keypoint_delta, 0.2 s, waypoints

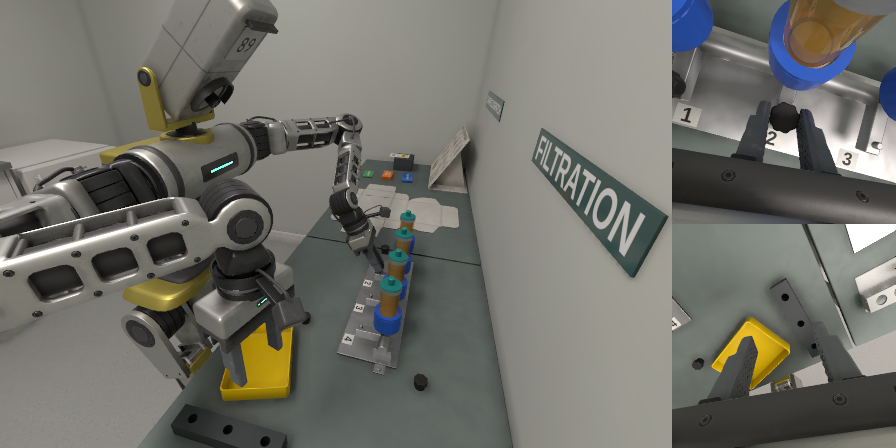R -99 350 287, 0 100 0, -54 0 -84, 55. L 126 513 736, 49 86 -11, -21 0 -98, 26. Base. Camera 594, 1 46 89, 100 -1 0

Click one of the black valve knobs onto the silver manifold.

R501501500499499500500499500 L501523500501502514495502486 B500500500
